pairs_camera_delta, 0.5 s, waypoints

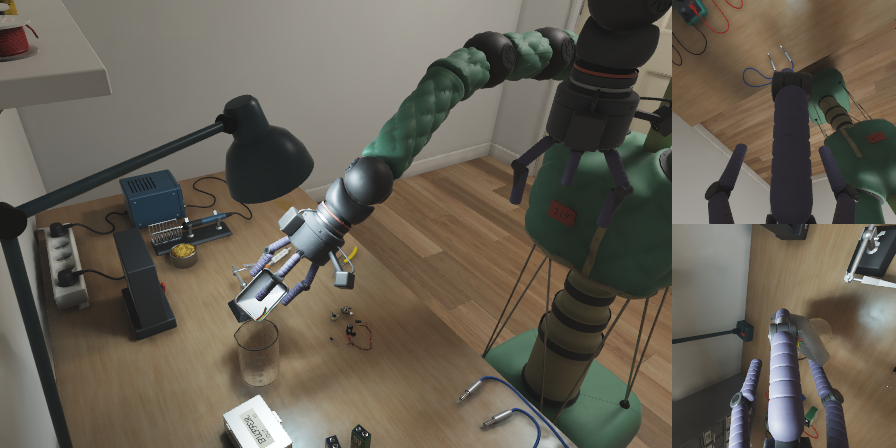R -113 107 779, -68 72 15, 10 -11 99, 70. L 283 -26 593, -3 83 55, -51 -48 71, 102. Camera 686, 3 -83 -55

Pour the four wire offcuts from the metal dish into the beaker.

R: position x=-2 y=+14 z=-7 rotation rx=+16.4 ry=-18.3 rz=-2.5 grip=-13 | L: position x=+0 y=+0 z=+0
